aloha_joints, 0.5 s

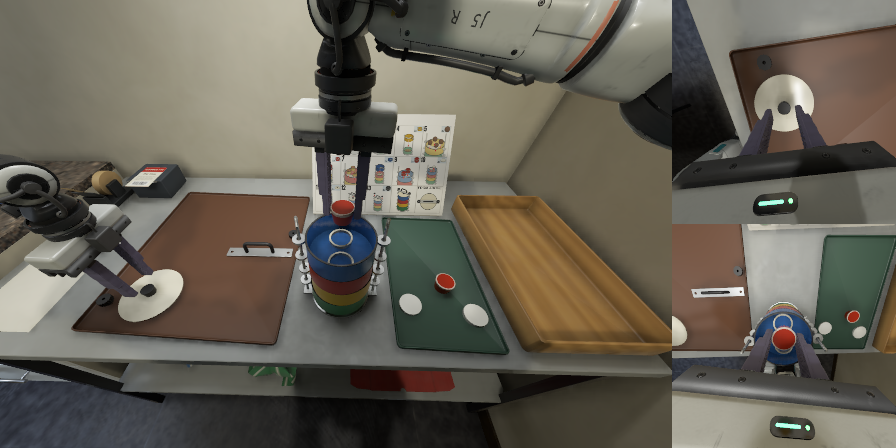R joints 111 12 -91 82 -70 97 -97, 448 -12 244, -2 -1 -100, -20 -98 1, 43. L joints 110 78 -118 103 -87 81 -69, 409 434 68, 0 -1 -100, 100 -5 0, 42. Torso joints 380. Base. Head 0 45. Camera 152 0 501, 71 0 -71, 0 -100 0
[1.919, 1.355, -2.059, 1.804, -1.527, 1.409, -1.197, 0.33, 1.933, 0.210, -1.582, 1.434, -1.214, 1.691, -1.696, 0.33, 0.380, 0.000, 0.000, 0.000, -0.001, 0.786]

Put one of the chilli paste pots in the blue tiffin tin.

[1.918, 1.355, -2.059, 1.804, -1.526, 1.409, -1.199, 0.33, 1.918, 0.211, -1.592, 1.442, -1.240, 1.666, -1.698, 0.31, 0.380, 0.000, 0.000, 0.000, -0.001, 0.785]
